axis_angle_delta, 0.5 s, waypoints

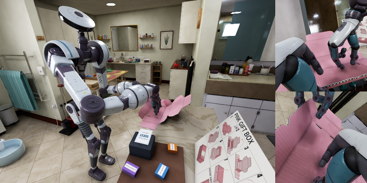R 649 86 26, 15 -14 -98, 11 99 -12, 14, tips 22 32 153, 23 79 154, 9 54 93. L 549 217 50, 44 -50 -75, -85 4 -53, 21, tips 20 -28 154, 23 -83 155, 9 -55 93. Base. Camera 835 -812 585, -34 86 -38, 93 36 -3

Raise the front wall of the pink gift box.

right position: 0.0 -0.3 -1.2; rotation: -0.87 0.44 -0.23 1.1; gripper: 1.8; thumb: 0.0 0.0 0.0; index: -0.1 1.0 0.3; middle: 0.0 0.0 0.0
left position: 6.8 -0.3 1.5; rotation: 0.09 1.00 0.04 9.7; gripper: 0.4; thumb: 0.2 -1.1 -0.2; index: 0.0 0.0 0.0; middle: 0.0 0.0 0.0
base: 0.0 0.0 0.0
